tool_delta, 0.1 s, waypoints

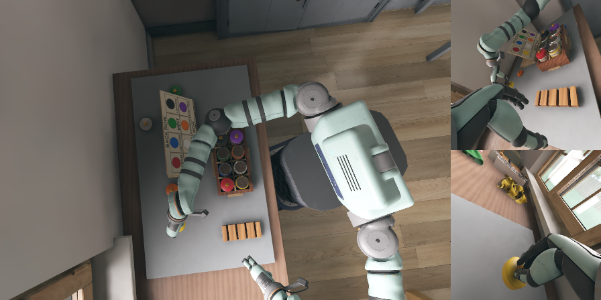R -172 1012 -133, -1 100 -1, -49 -1 -87, 6, tips 12 29 104, 18 47 106, 3 48 105. L 103 941 -252, 0 100 0, 79 0 -62, 59, tips 13 -3 105, 18 -75 105, 3 -75 105. Base. Camera 1105, 0 99 14, 100 0 0

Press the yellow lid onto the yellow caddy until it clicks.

R522456469501501484494t501511497i499491497m500497499 L500500500500500500499t500499500i501500500m500500500 B500500500
